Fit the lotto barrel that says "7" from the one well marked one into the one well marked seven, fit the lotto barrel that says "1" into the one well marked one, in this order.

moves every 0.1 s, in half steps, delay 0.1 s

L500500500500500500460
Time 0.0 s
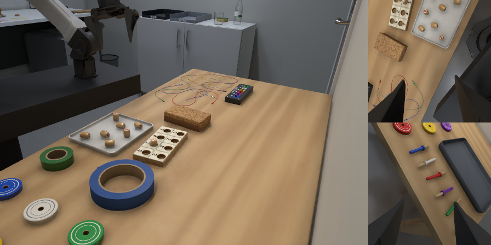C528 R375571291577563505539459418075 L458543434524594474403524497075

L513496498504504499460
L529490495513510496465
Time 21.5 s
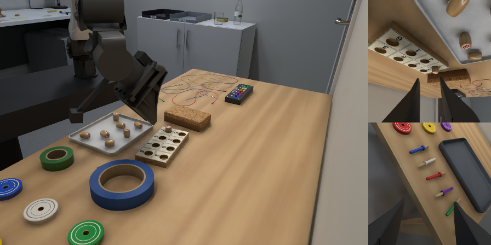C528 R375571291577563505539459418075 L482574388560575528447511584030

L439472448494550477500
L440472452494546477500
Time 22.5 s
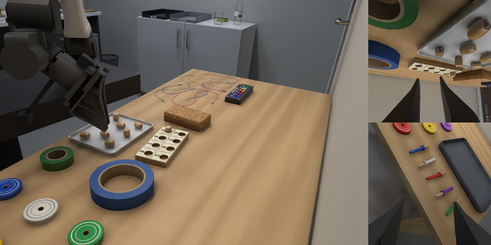C528 R375571291577563505539459418075 L463575380576565502486513598030

L500526508
hold
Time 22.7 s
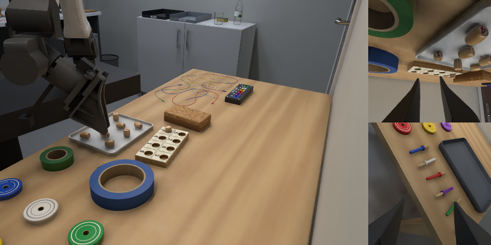C528 R375571291577563505539459418075 L463576380576565503487511598030

hold
L498524502506502501500
L494534501505502505500
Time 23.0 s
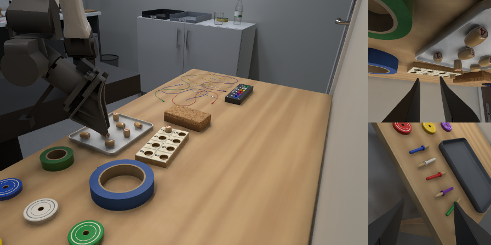C528 R375571291577563505539459418075 L463576380576565503487511598030

L491544504509500508500
L491550506509502508500
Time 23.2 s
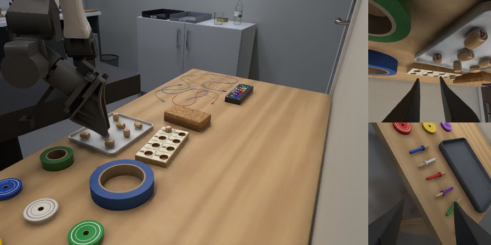C528 R375571291577563505539459418075 L462578381576565504487510599030

L490550508511502508500
L490550508511502506500
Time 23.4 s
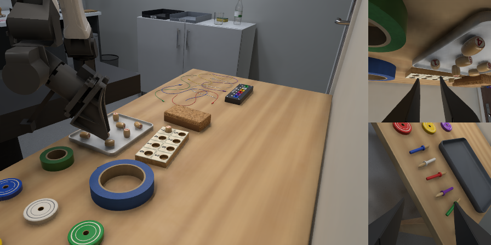C528 R375571291577563505539459418075 L462580381575566505487507599030

L492546511511502506500
L492544511511502504500
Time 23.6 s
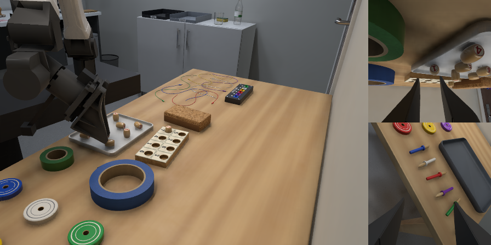C528 R375571291577563505539459418075 L462583382575566507487505599030

L492536509
L495530507507500503500
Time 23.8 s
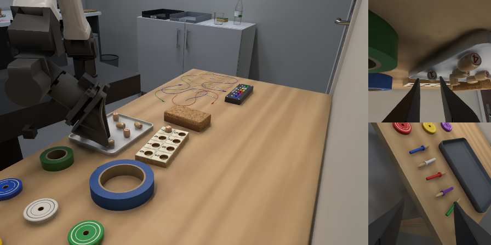C528 R375571291577563505539459418075 L462584383575566508487503599030

hold
hold
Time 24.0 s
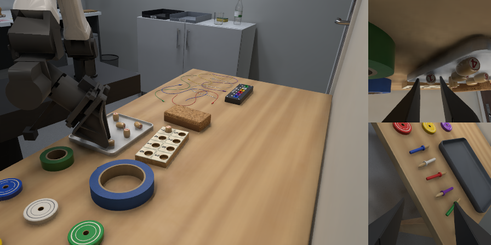C528 R375571291577563505539459418075 L462585383574566509487502599030

hold
hold
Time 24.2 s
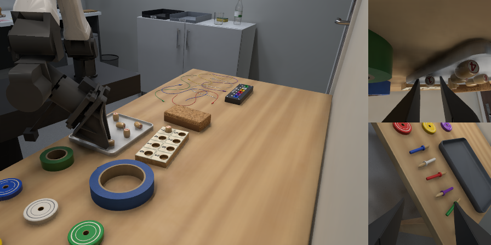C528 R375571291577563505539459418075 L462586383574566509487501599030

L498504500500500502490
L500496498498500500482
L500494498
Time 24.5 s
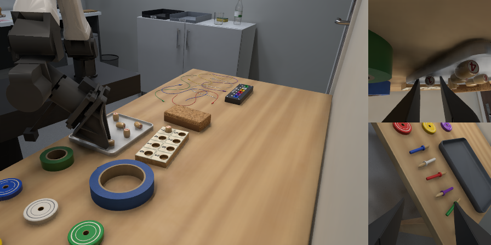C528 R375571291577563505539459418075 L462586383574566509486501599016

L501492496498500500495
L502478490492500498500
L503462482486500497500
L502452478482500499500
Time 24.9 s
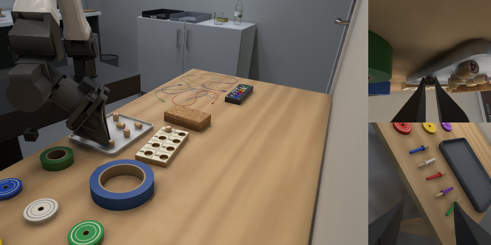C528 R375571291577563505539459418075 L462586383574566509486501599014

L503442474480500498500
L503438472479500502500
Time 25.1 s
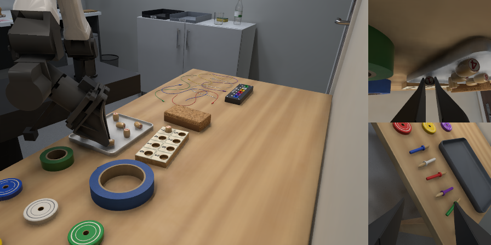C528 R375571291577563505539459418075 L462583382575566508486504599014

L505440472482498509500
L511446476484496517500
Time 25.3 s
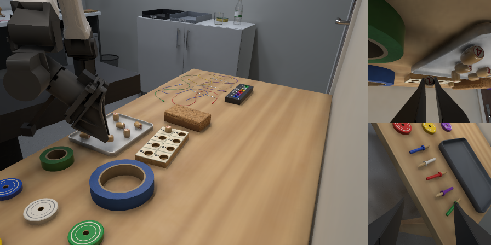C528 R375571291577563505539459418075 L462580381575566505486508599014

L517450475487494528500
L523452478489492539500
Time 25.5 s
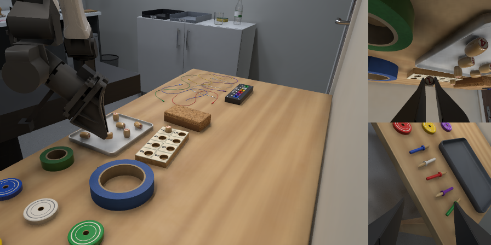C528 R375571291577563505539459418075 L463578379573568504485511598014

L524458482489494547500
L520472490493494556500
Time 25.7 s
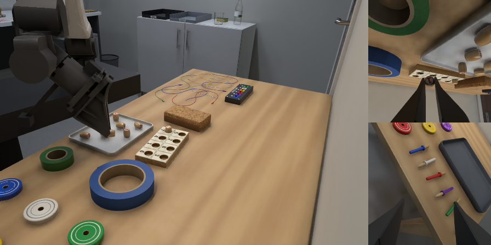C528 R375571291577563505539459418075 L466575378568573504480513597014

L517486495497496560500
L515494499498498565500
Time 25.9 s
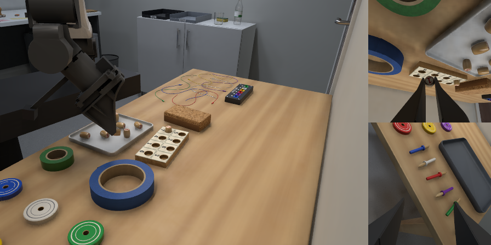C528 R375571291577563505539459418075 L469574377559580504475513596014

L512504502497500567500
L507512505497502569500
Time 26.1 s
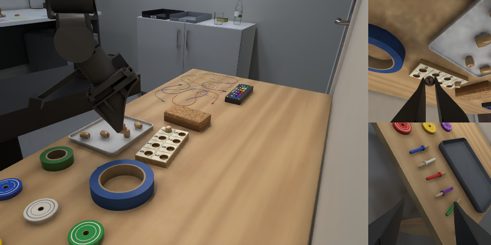C528 R375571291577563505539459418075 L472571376549587503471513595014

L504516509495502570500
L504510509491502570500
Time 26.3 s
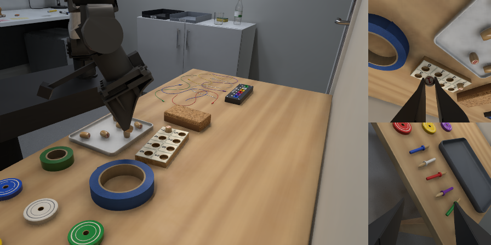C528 R375571291577563505539459418075 L475572376537593502468511594014

L507502505487500569500
L511498504483500566500
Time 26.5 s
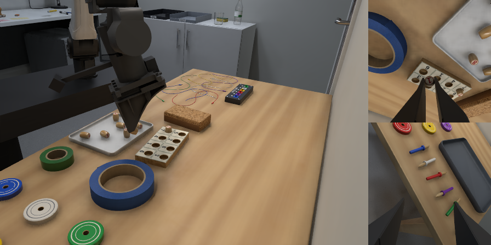C528 R375571291577563505539459418075 L478572376524597500465508593014

L513500505479500565500
L513502509477498565500
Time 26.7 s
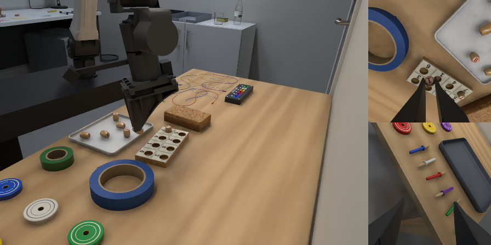C528 R375571291577563505539459418075 L481572376511599496462508592014

L514506511476496563500
L514506511474496560500
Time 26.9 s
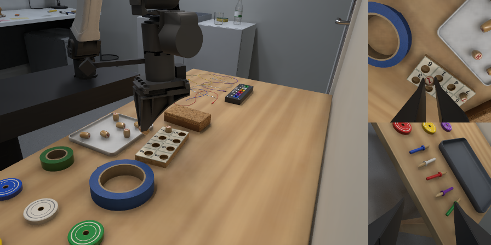C528 R375571291577563505539459418075 L484572377499600491459508591014

L515508509475496556500
L511508506476496550500
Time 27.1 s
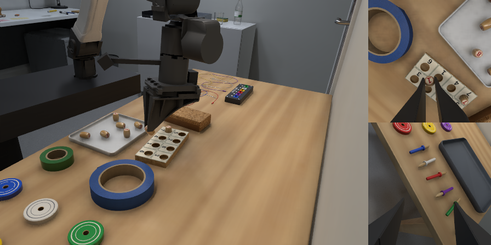C528 R375571291577563505539459418075 L486573378487598486455507589014

L509508506477496545500
L503510505480496539500
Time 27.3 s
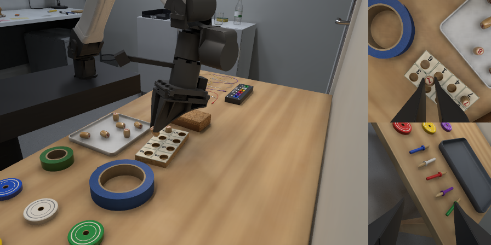C528 R375571291577563505539459418075 L489574379478595480453507588014

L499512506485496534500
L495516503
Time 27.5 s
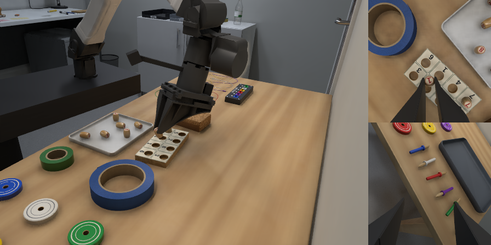C528 R375571291577563505539459418075 L490574379471593476450507587014

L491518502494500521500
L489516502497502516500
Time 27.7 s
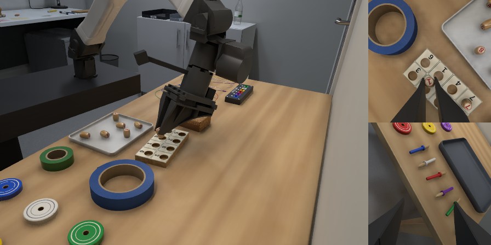C528 R375571291577563505539459418075 L490575380466591474449506586014

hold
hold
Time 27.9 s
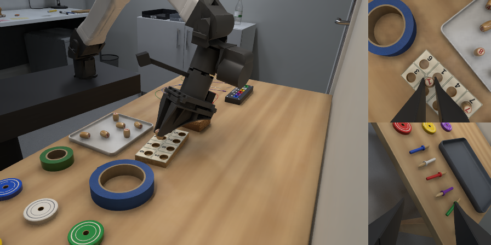C528 R375571291577563505539459418075 L489576380464589474449505586014

hold
L494514511507502507500
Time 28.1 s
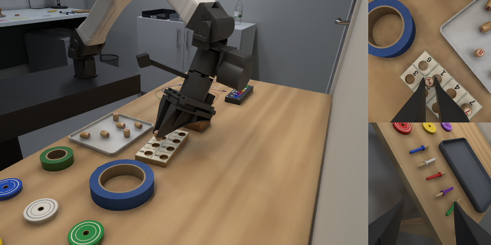C528 R375571291577563505539459418075 L489577380463589474449505586014

L490524520513502507500
L488528522515502509500
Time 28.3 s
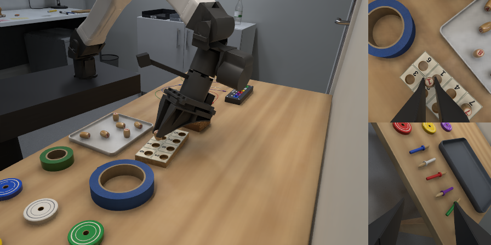C528 R375571291577563505539459418075 L489577380463589474449504586014

L490530522
L490532520513502509500
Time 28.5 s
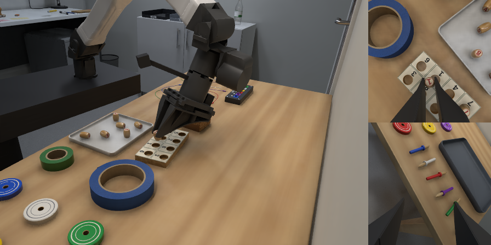C528 R375571291577563505539459418075 L488577381462589476450502586014

L490532519
L491532517511502508500
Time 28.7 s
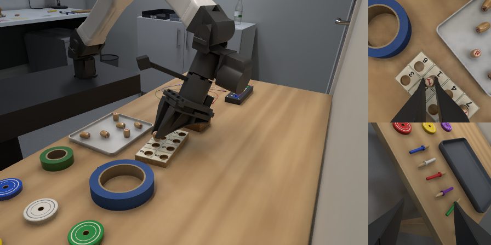C528 R375571291577563505539459418075 L488578381461589477450501586014

L491532517
L489532516511500508500
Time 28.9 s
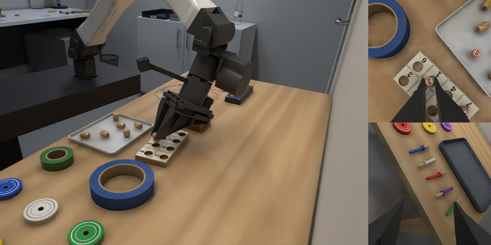C528 R375571291577563505539459418075 L488579381461589477450500586014

L491534517
L496536511507500505500
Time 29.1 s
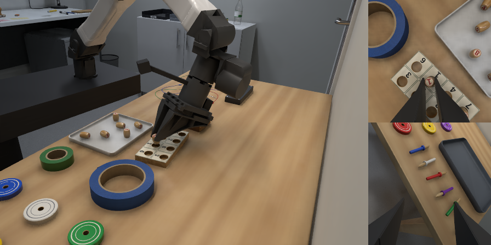C528 R375571291577563505539459418075 L487580382460589478450499586014

L501540506506500503500
L503542505
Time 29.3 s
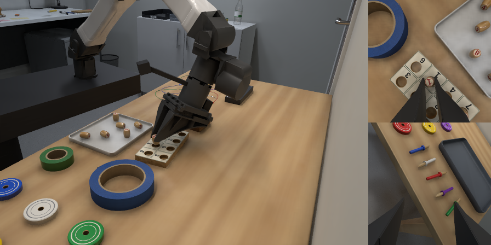C528 R375571291577563505539459418075 L487581382460589478450498586014

L505540505
L506532503502502498500
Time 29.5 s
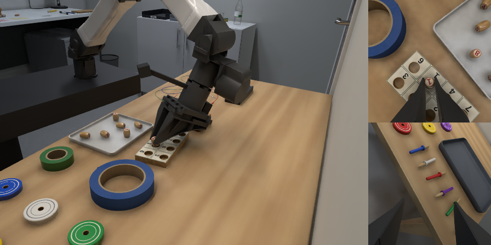C528 R375571291577563505539459418075 L487583382459589479450497586014

L508526502
hold
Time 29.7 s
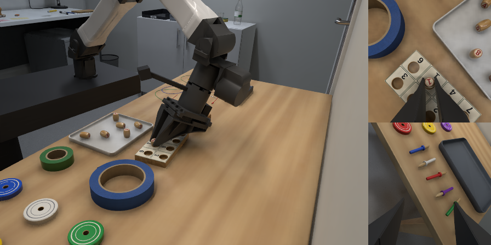C528 R375571291577563505539459418075 L487583382459589479450497586014

hold
L504508501500500498500
L502496500498500498516
L500494500
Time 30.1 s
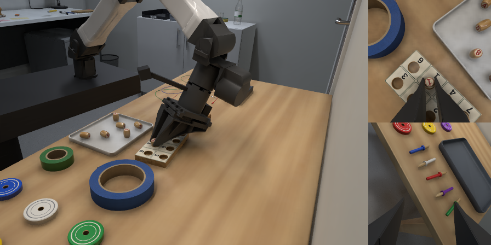C528 R375571291577563505539459418075 L487583382458588479450497586029

L502494500498500498500
hold
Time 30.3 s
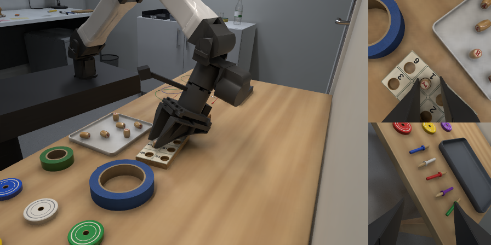C528 R375571291577563505539459418075 L487583382458588479450497586030

L502492498
L507476495495500493500
L514456492492500488500
L518444489488500486500
L521430488487500481500
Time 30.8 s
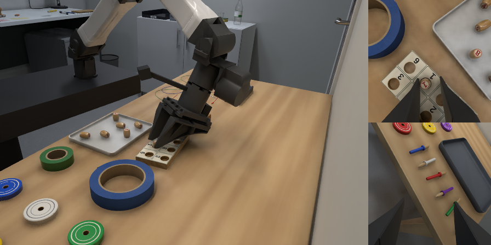C528 R375571291577563505539459418075 L487582382459589479450498586030

L521420496487500481500
L517414509491502482540
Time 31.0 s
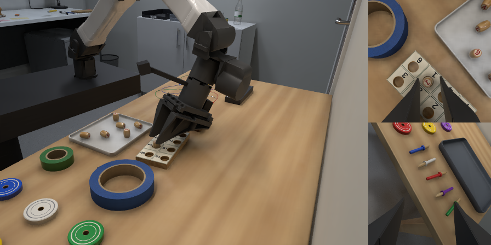C528 R375571291577563505539459418075 L488578381462589476450502586030

L509406528494502487540
L499398547500502492540
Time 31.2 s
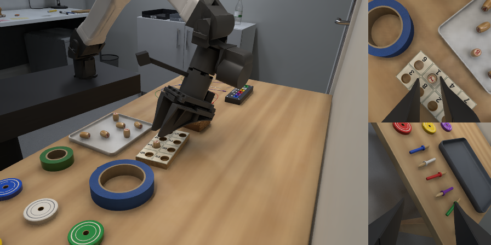C528 R375571291577563505539459418075 L489573381465590474450506586054

L490394563503502496521
L481396568506502501500
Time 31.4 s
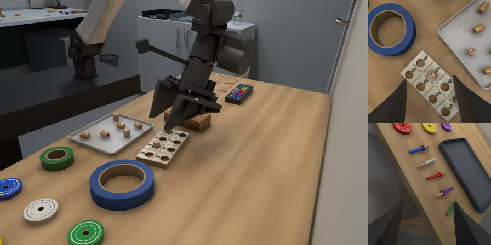C528 R375571291577563505539459418075 L490567383467590473449507586075

L473408566
L471424558
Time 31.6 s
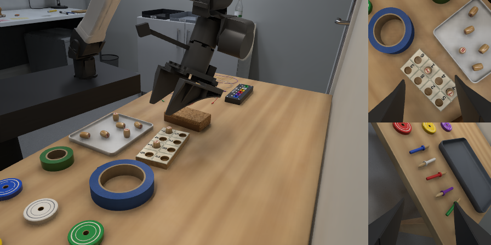C528 R375571291577563505539459418075 L489560387467591473449507586075

L475444544506504503500
hold
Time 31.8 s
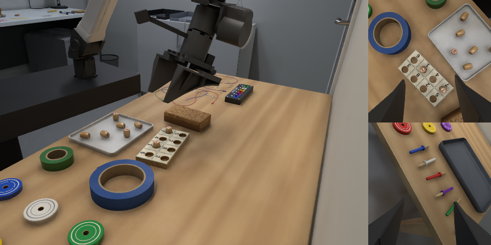C528 R375571291577563505539459418075 L488556390466590474449506586075

L485476526
hold
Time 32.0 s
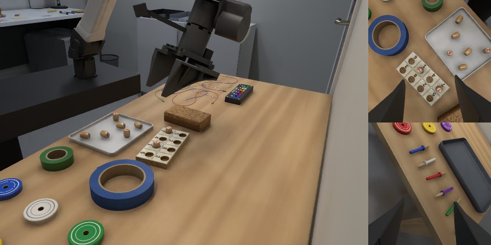C528 R375571291577563505539459418075 L487555391465590475449504586075

L493484517
hold
